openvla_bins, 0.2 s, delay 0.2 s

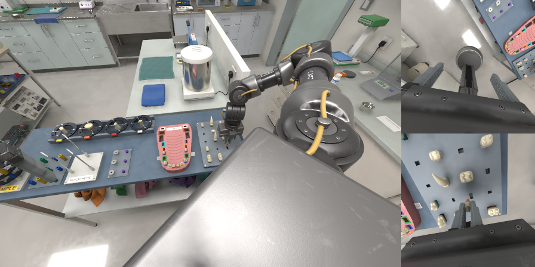R 138 38 778, 0 62 79, 99 -11 9, 12. L -310 108 238, 0 62 78, 69 -57 45, 110. Base. Head -47 52. Camera 717, 0 -62 -78

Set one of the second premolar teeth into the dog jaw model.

89 130 126 128 128 128 0 128 128 128 128 128 128 255 128 128 128 128 128
